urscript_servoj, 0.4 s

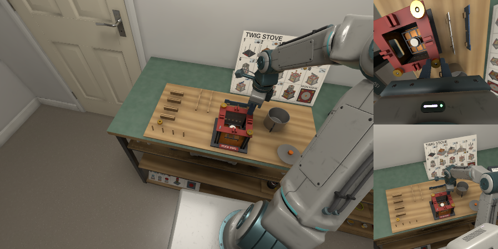R joints 30 28 38 113 -23 47 -56, 516 2 144, 0 0 -100, 97 -24 0, 23. Torso joints 529. Camera -5 164 710, 57 11 -81, 19 -98 0
servoj([0.5318, 0.4888, 0.6663, 1.9656, -0.4036, 0.8216, -0.9694])
rq_move(201)
set_torso([0.529])

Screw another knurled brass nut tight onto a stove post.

servoj([0.3484, 0.4360, 0.4301, 1.9661, -0.2485, 0.7880, -0.1831])
rq_move(255)
